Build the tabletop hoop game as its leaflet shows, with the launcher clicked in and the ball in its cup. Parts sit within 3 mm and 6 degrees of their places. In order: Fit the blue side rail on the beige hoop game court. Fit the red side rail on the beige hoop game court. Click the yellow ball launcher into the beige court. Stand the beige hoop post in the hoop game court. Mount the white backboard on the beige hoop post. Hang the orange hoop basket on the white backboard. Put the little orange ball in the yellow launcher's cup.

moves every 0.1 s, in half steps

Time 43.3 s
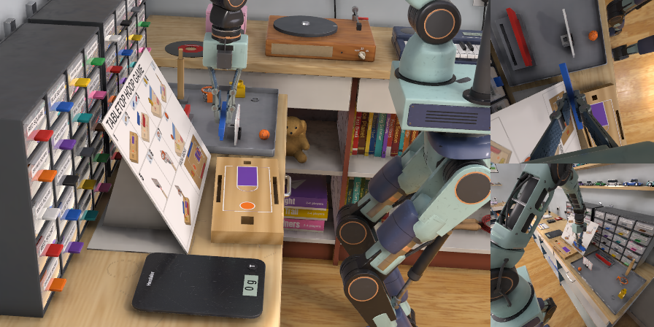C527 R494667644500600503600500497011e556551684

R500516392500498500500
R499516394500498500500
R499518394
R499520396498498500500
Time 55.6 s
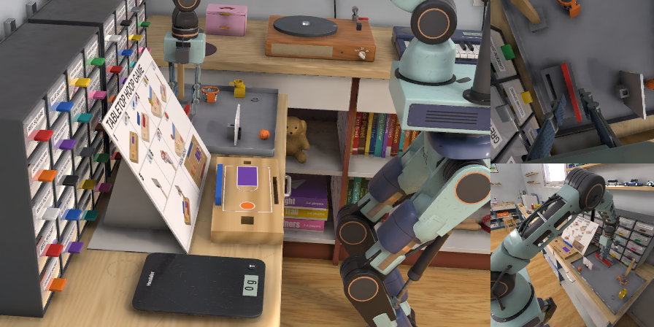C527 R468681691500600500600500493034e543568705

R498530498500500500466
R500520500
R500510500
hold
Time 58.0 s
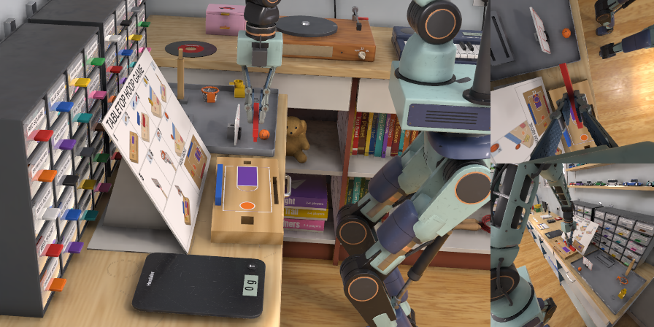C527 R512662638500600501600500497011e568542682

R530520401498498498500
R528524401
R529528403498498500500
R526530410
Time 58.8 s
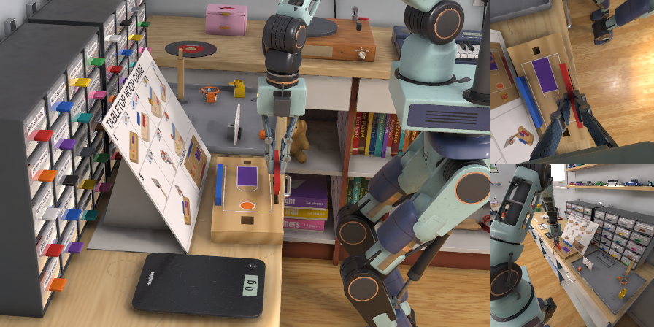C527 R523675602501600501600500499011e560553662

hold
R500500502500500500500
hold
hold
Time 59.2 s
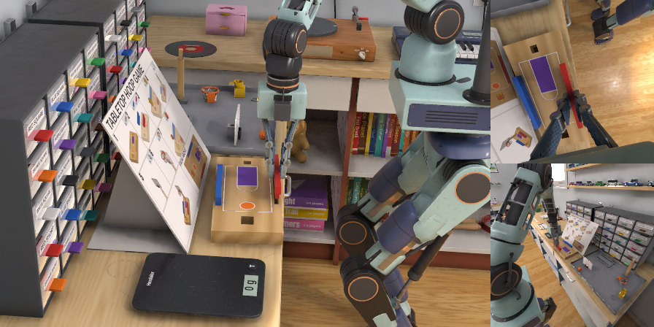C527 R523677602500600500600500499011e560554661

R500504500
R500508500
R500512502
R500512502
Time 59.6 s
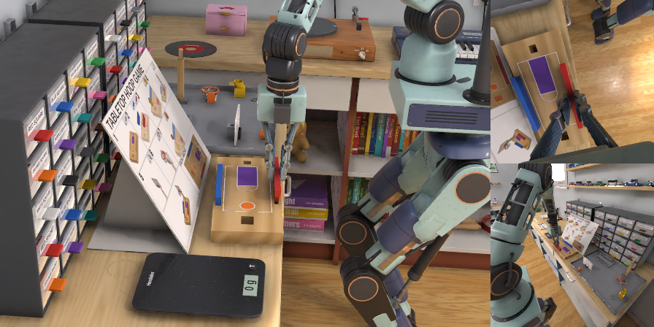C527 R523679602500600500600500499011e559555661

R500510500
R500510500
R500510500
R500510500
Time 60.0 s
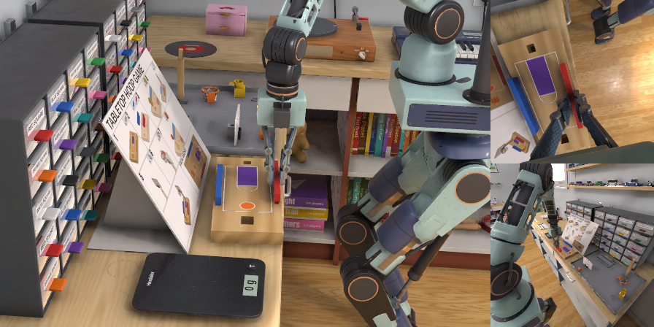C527 R523681602500600500600500499011e559556660

R500510500
R500510500
R500508500
R500508500
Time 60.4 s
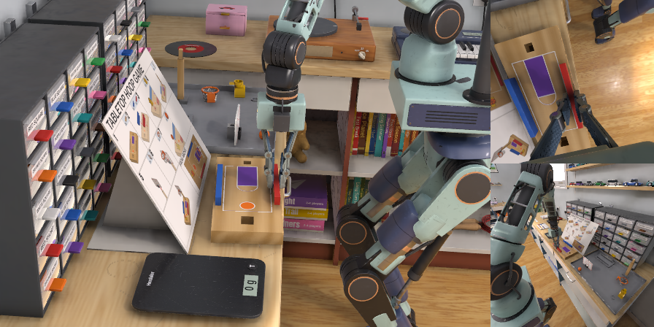C527 R523683602500600500600500499011e558557660

R500510500
R500508500
hold
R500500500
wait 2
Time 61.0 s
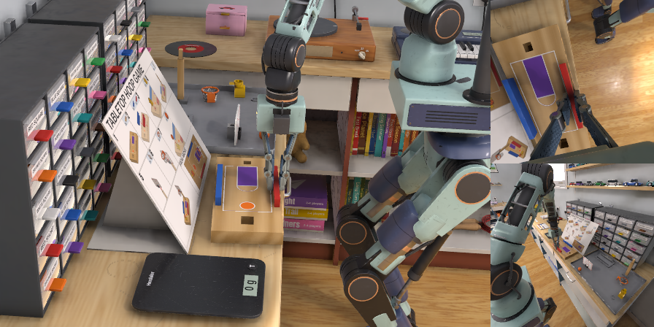C527 R523684602500600500600500499011e558557659

hold
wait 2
R500500500500500500517
hold
hold
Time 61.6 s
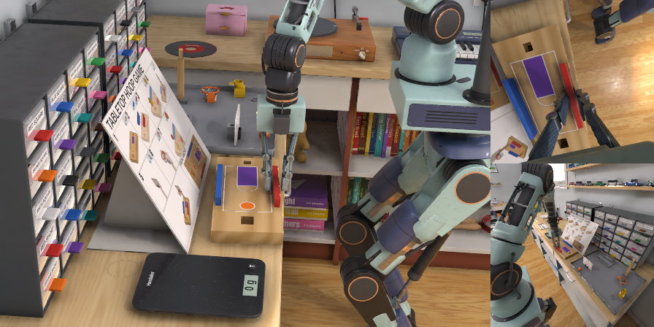C527 R523684602500600500600500499028e558557659

hold
hold
hold
hold
hold
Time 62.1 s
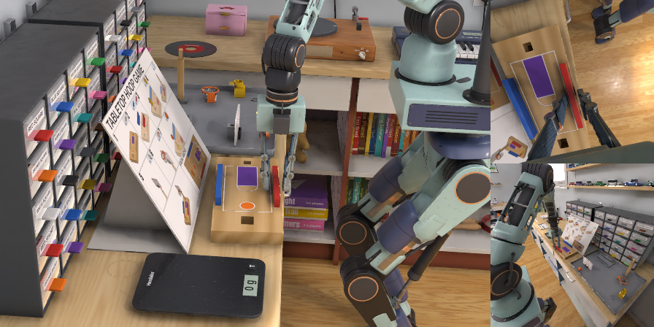C527 R523684602500600500600500499028e558557659

R500466502500502500500
R498436511500504500500
R493432548500514500500
R489450592500522500518
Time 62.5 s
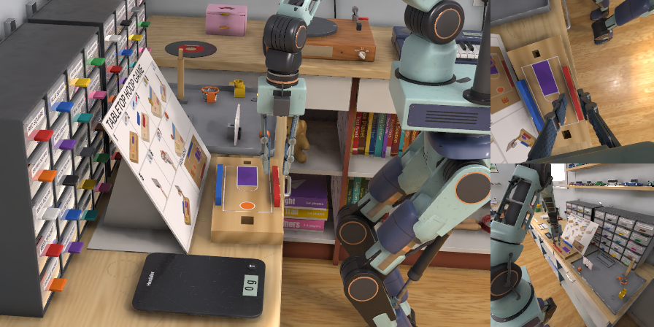C527 R522674606500600500600500495028e562551664

R483464619500528500500
R483476627500532498500
R483486625502536498500
R481488628502538500500
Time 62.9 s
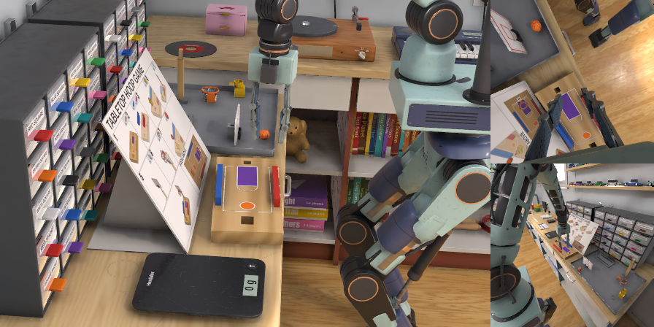C527 R519668633500600500596500471046e569542678

R483490627502540500500
R483492627502542498500
R481494630502542500500
R481494630500544500500
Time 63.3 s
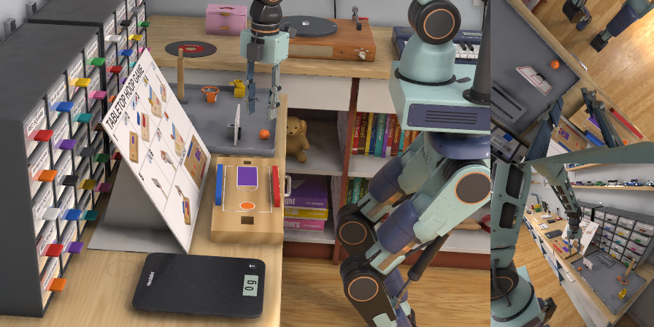C527 R515666661500600500582500443046e575538688

R485496627500544500500
R483496629502544500500
R483498629502544500500
R483498629502542500500
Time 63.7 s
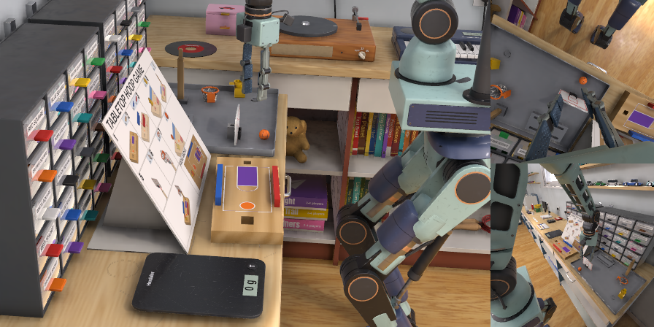C527 R511665689500600499559499419046e577537696

R483500629502542500500
R481500630502542500500
R481502628502540502500
R483506629502536502500
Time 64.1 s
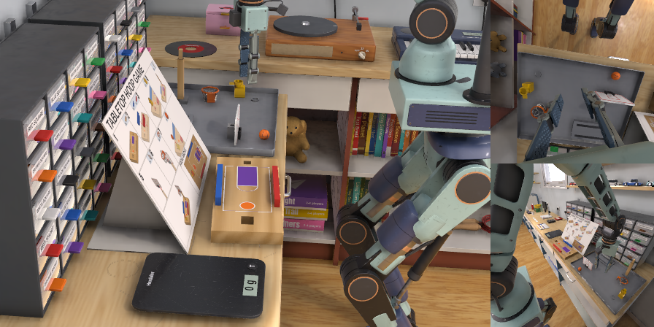C527 R507665717500600499531499405046e574540704

R484510623502532500500
R484512621502530500500
R485518605500526502500
R488526588500520502500
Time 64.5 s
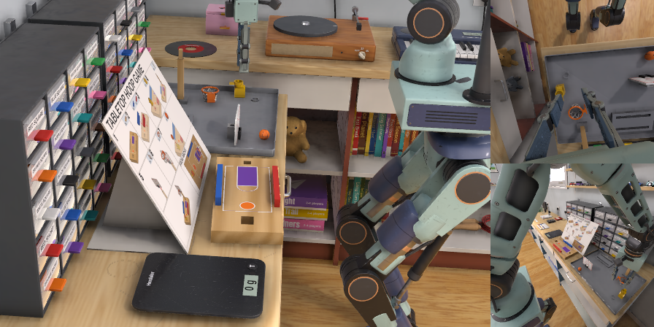C527 R504668742500600499508499400046e568546714

R492536554502512500500
R497540525
R499528508
hold
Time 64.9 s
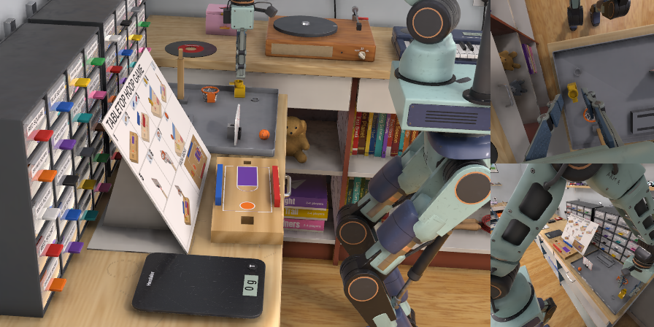C527 R503676750501600500503500400046e564551719

hold
hold
hold
hold
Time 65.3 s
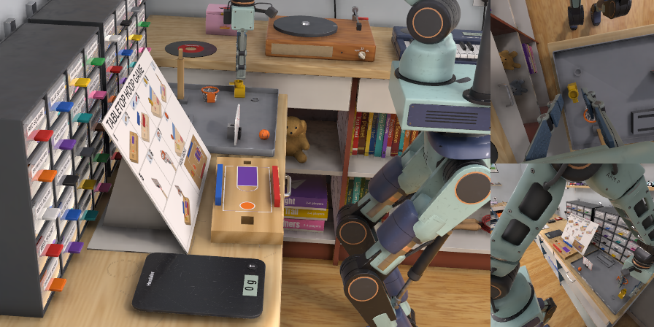C527 R503676750501600500503500400046e564551719

R497520496500502502500
R495542497
R498544498
R498532500500500500460
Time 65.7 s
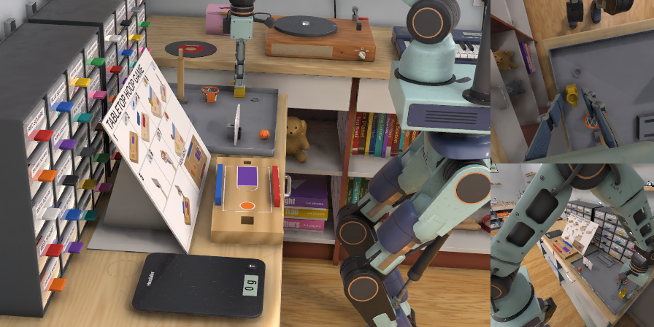C527 R503683750500600500502500400046e561553720

R500520498500500500460
R500512500500500500460
R500504500500500500466
hold
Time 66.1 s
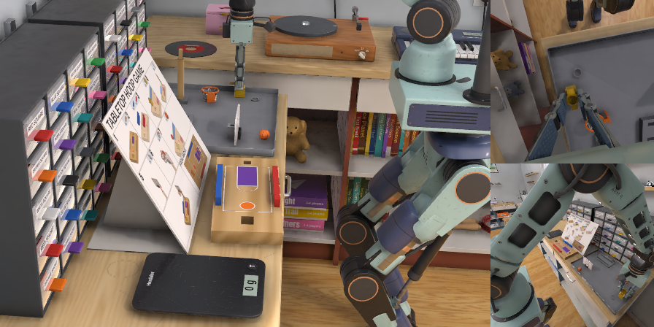C527 R503685750500600500502500400025e560555721

hold
R500468500
R501434496
R503416471500492500500
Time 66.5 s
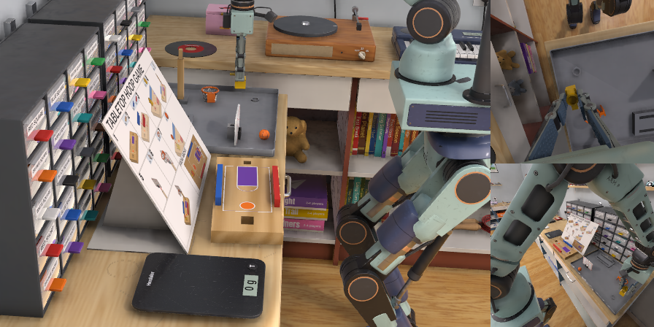C527 R503676749500600500503500400024e563551719

R501422439500486500500
R501440408500480500500
R504460389500478498500
R504474377500474498500
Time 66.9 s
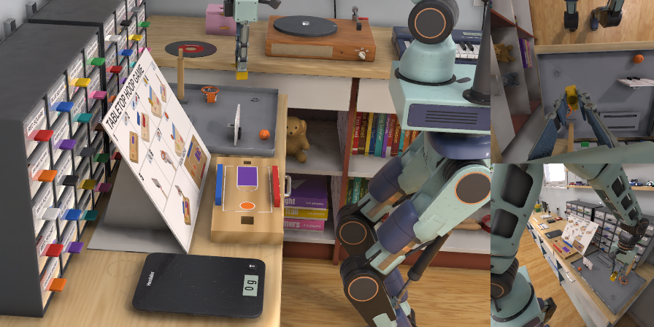C527 R503665732499600500516500401024e571542709

R503480373500472498500
R502486378498472500500
R502488378498470500500
R503490373498468498500
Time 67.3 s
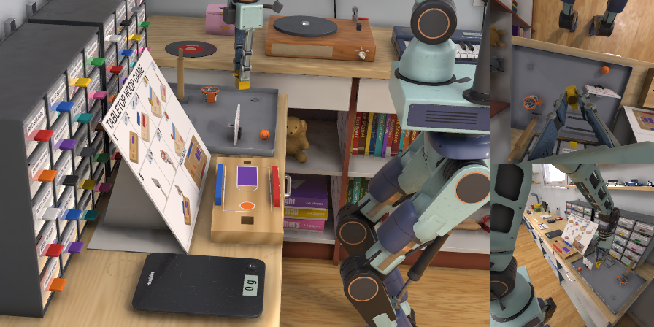C527 R504661701500600500540501408024e575539699

R503490373500466498500
R503494373500466500500
R504496377498466500500
R505498373498464500500
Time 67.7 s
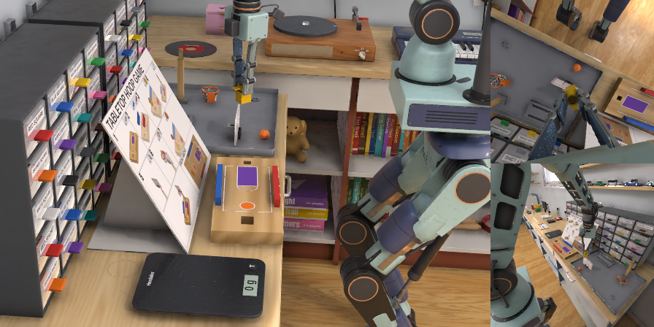C527 R505659674500600501562501422024e575538691

R503500375498466498500
R503502375498466500500
R503504373498464500500
R505506375500464500500
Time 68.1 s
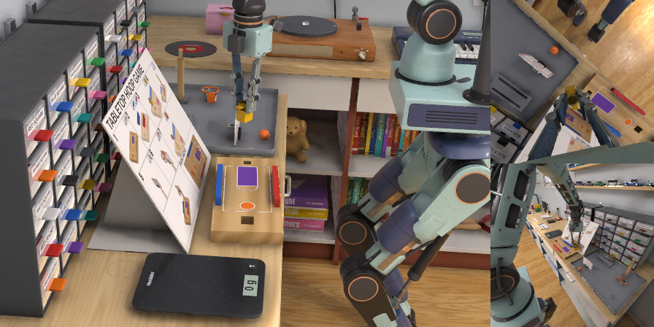C527 R505660646500600500581500441024e570541683

R503508375500466500500
R503510375498466500500
R504512377498468500500
R503514375498468500500
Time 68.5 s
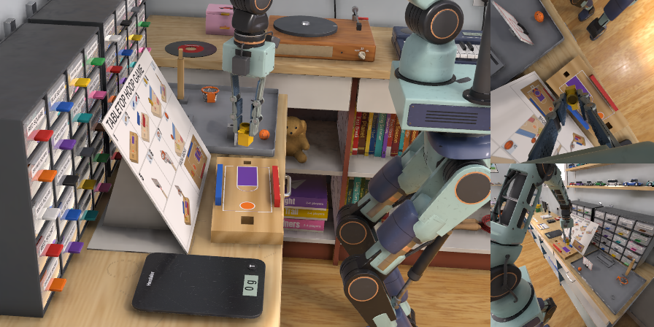C527 R506662619501600501593500463024e563548672

R503516373498468500500
R503518375498470500500
R504518377498472500500
R504520381498476502500
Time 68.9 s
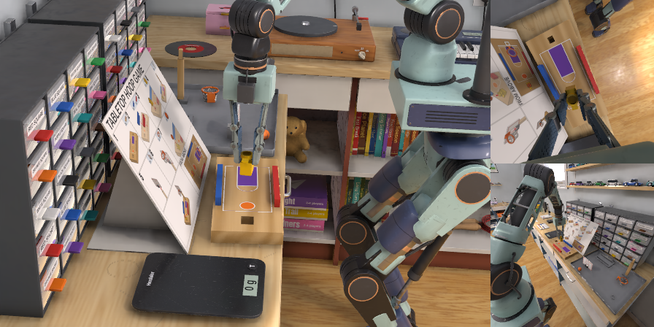C527 R507666592501600500599499485024e556559658

R503522386498478502500
R503524398498482500500
R503526416498486500500
R502532443498490502500
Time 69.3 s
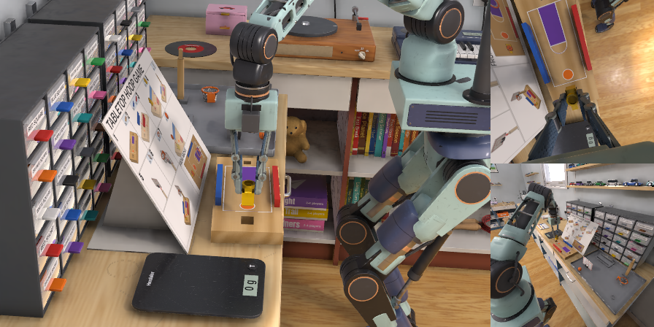C527 R508672572501600500600499497024e554574643

R500536469
R498524490
hold
hold
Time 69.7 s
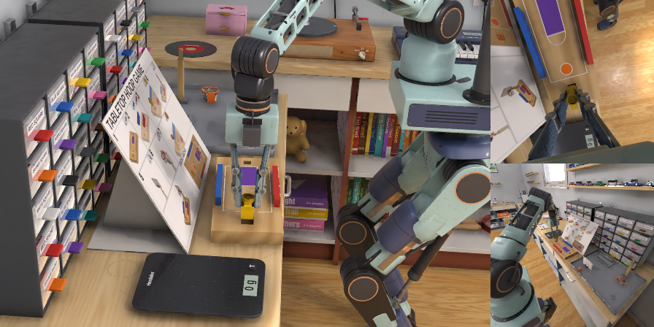C527 R508676569500600500600500498024e553579639

hold
R500500500
R502504500
R502510500
R502512500
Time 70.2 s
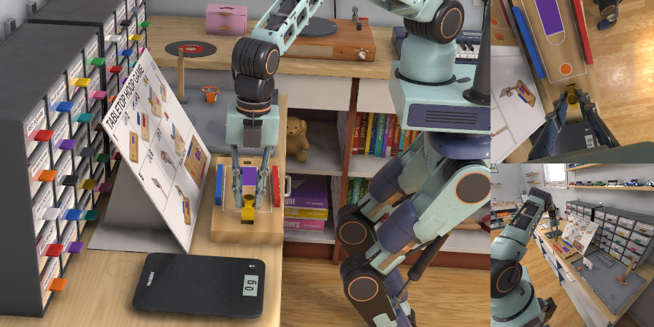C527 R508677569500600500600500498024e553579639

R500512500500500498500
R500510500
R498510500
R500510500
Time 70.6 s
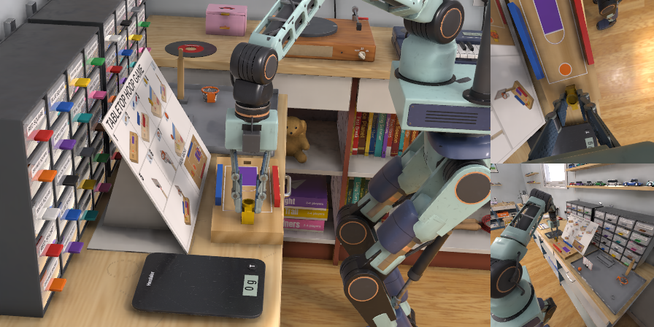C527 R508679569501600500600499498024e553580639

R500510500
R500510500
R500510500
R500510500
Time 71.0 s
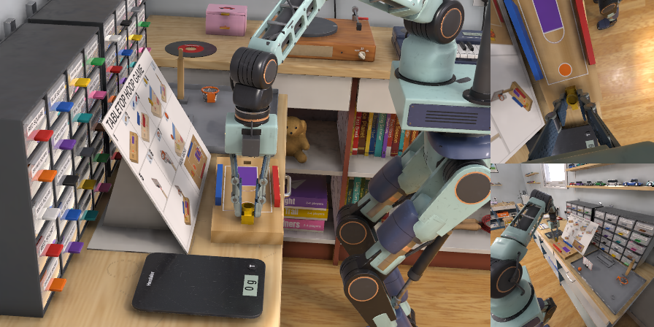C527 R508681569501600500600499498024e552581639

R500510500
R500508500
R500506500
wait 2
R500512500
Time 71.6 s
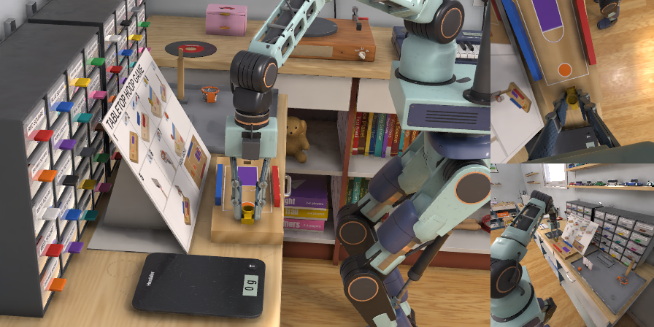C527 R508683569501600500600499498024e552582638

R500520500
R500528500
R500538500
R500546500
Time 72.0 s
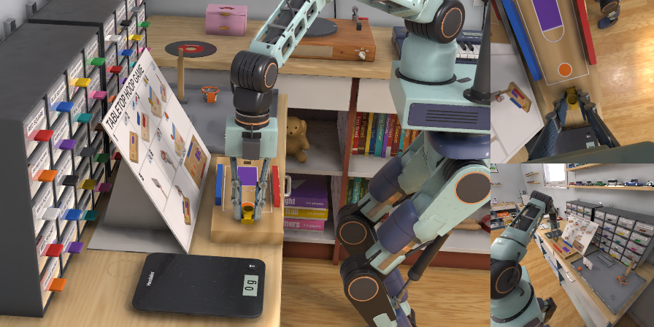C527 R508683569500600499600500498024e552582638

R500550502
R500552500
hold
hold
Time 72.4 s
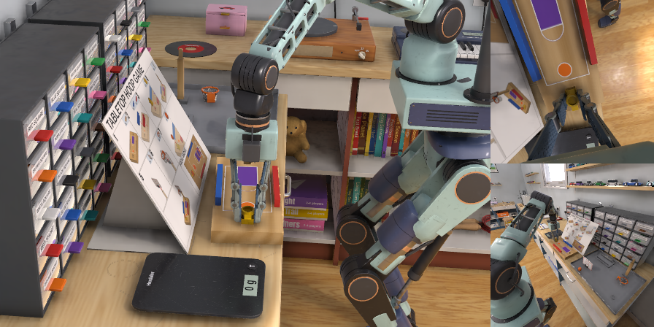C527 R508684569500600499600500498025e552583638

hold
hold
R500528502
R500516502
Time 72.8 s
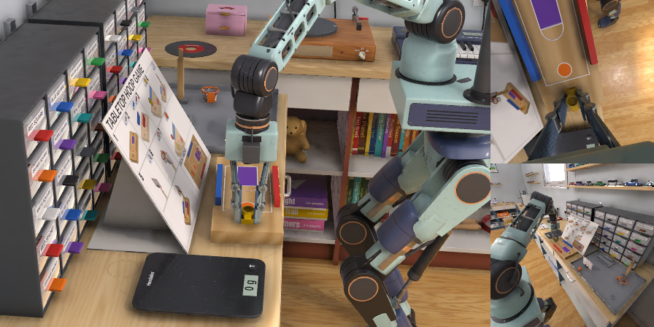C527 R508685569500600499600500498024e552583638

R500506502
R500496502
R500494502
hold
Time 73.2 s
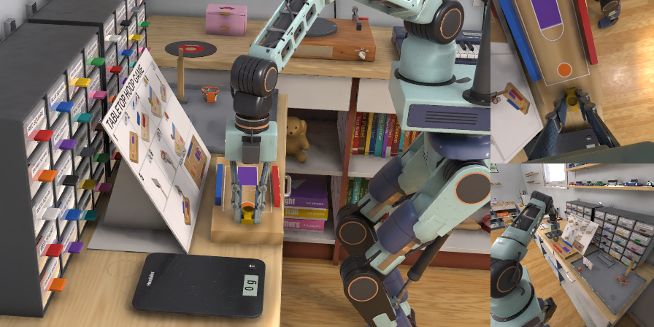C527 R508685569501600499600499498024e552582638

hold
hold
hold
R500498502502500500516
R500500502
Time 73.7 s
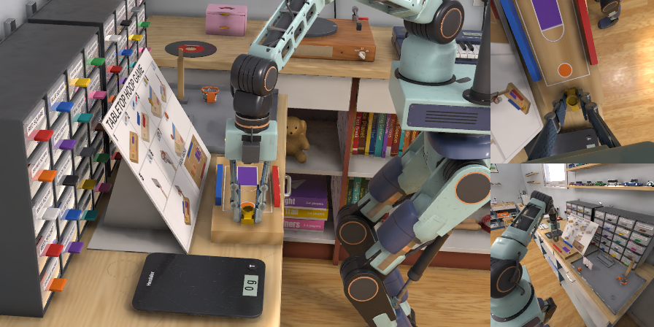C527 R508684569500600500600500498032e552582638

hold
hold
hold
hold
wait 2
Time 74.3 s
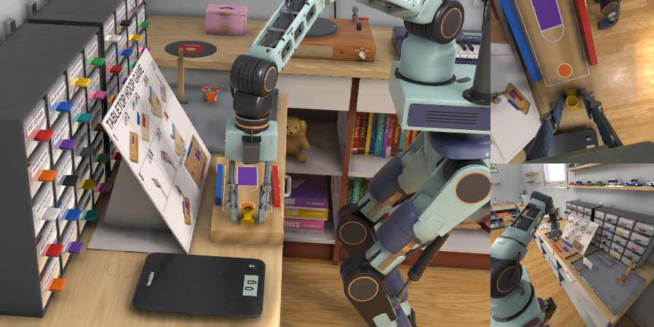C527 R508684569501600500600499498040e552582638

R500468500
R498438509
R488426543
R478440581
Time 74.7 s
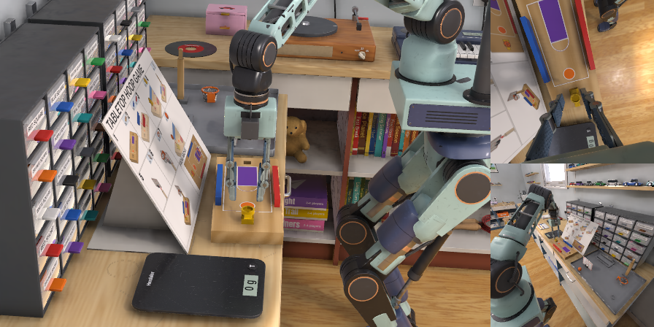C527 R506672575500600500600500498040e553576642

R471452607e491434583
R469462618
R466470622
R467474620502502498500
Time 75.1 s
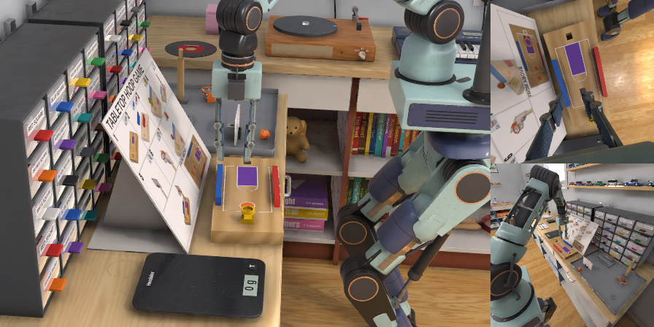C527 R500665597500600499600500498040e552562660

R468476622
R468476622500502500500
R469478620
R467480620502502500500
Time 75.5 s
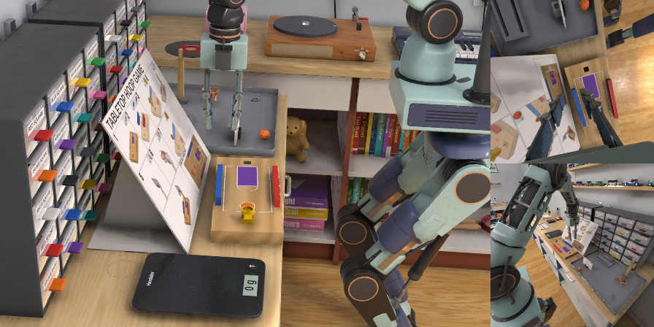C527 R492659627500600499600500497040e555554676

R467482620
R467482620
R468480622
R466482624502502500500
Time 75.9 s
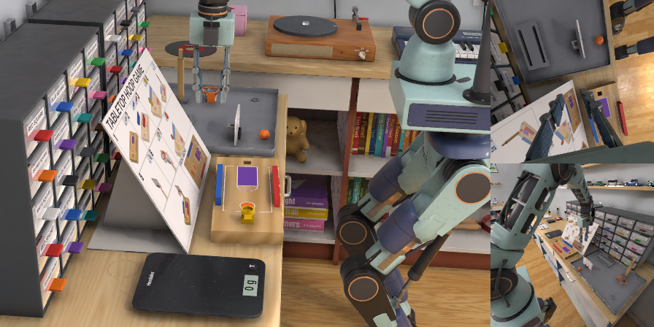C527 R485655654500600499600500496040e557550689

R466482622
R468482622
R468484622502502500500
R466484624
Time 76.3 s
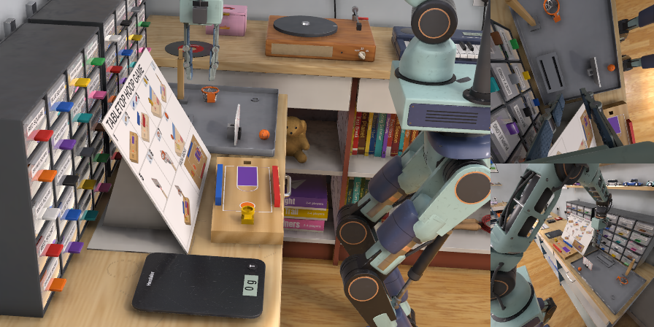C527 R478651680501600500600499495040e558550699

R466486622
R467486620500502500500
R468486622
R468486622
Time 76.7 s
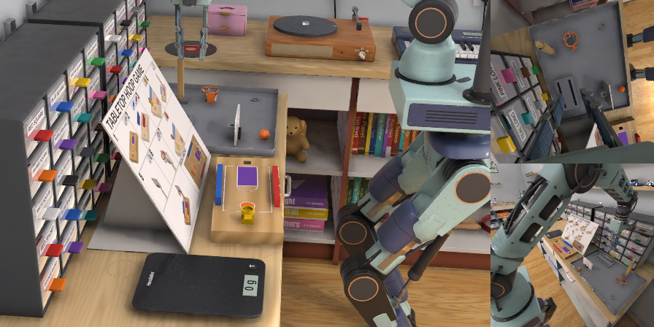C527 R471648707501600499600499494040e556554710

R467488620
R469492618502502502500
R472496603
R478500588
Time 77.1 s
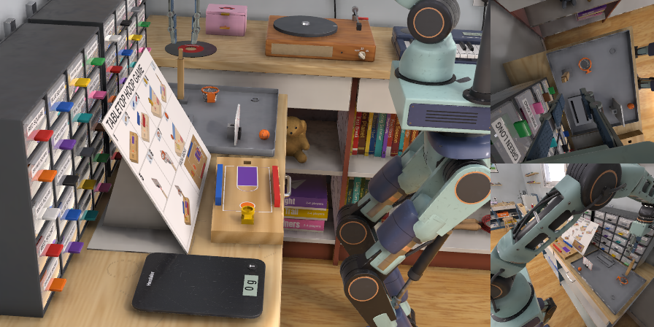C527 R465646731500600499600500493040e551562719

R484514558
R490524534
R494518513
R498506502
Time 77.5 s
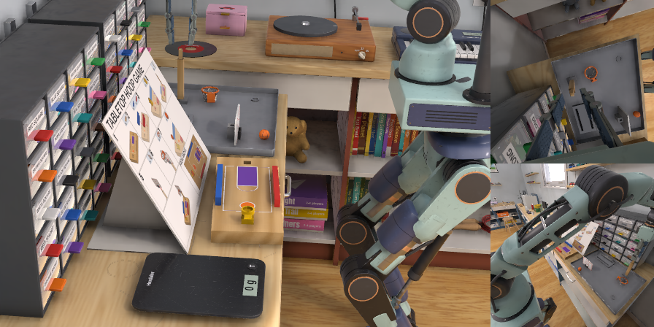C527 R463650738500600500600500493040e548568722

hold
hold
R498530498
R496560499
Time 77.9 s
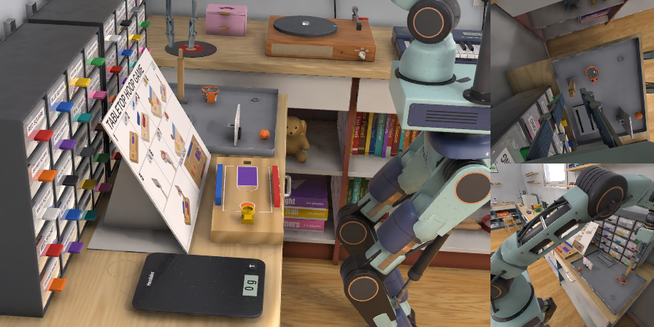C527 R463654737500600500600500493040e548568722

R498572498
R500562498
R500548500
R500538500500500500460
